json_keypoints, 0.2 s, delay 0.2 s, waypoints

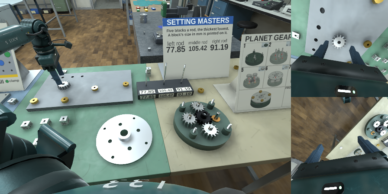R 382 -291 334, 0 0 -100, 0 100 0, 110. L 354 646 75, 0 -1 -100, -66 -75 1, 68. Base. Head 30 43. Camera 100 42 445, 63 37 -69, 51 -86 0
{"right": {"points": [381.9, -291.5, 454.4, 381.9, -356.5, 334.4, 381.9, -226.5, 334.4]}, "left": {"points": [353.7, 647.3, 195.3, 324.6, 612.9, 75.8, 382.7, 678.5, 74.9]}, "base": [0.0, 0.0, 0.000], "head": [0.532, 0.756]}

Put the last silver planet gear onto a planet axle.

{"right": {"points": [382.1, -291.2, 454.4, 382.1, -356.2, 334.3, 382.1, -226.2, 334.4]}, "left": {"points": [355.3, 648.2, 156.3, 324.7, 613.9, 37.1, 383.5, 678.9, 35.6]}, "base": [-0.5, 0.2, 0.000], "head": [0.531, 0.755]}
